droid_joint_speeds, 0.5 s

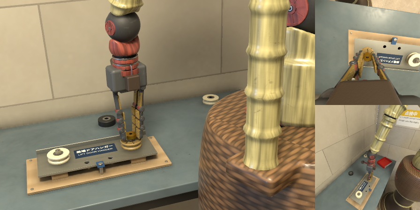R joints -7 15 43 104 1 17 -160, 474 58 81, 1 1 -100, 24 97 1, 27. Torso joints 362. Camera -308 605 557, 71 -58 -39, -65 -76 -5

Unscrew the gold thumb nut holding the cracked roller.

[-0.01, 0.05, -0.08, 0.05, -0.03, -0.03, -0.11, 0.70, 0.000]
